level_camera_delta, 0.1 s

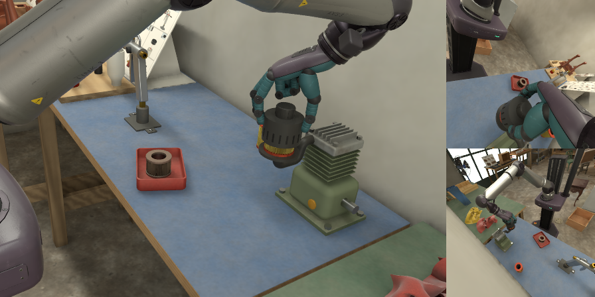R 129 320 701, 0 100 0, -94 0 34, 60, tips 15 9 124, 23 83 125, 7 85 125, -10 43 56, -22 42 50. Camera 507, 4 48 88, 100 -8 0

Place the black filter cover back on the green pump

R500503501500500500485t501528496i499486499m499487498r500499500l500500500
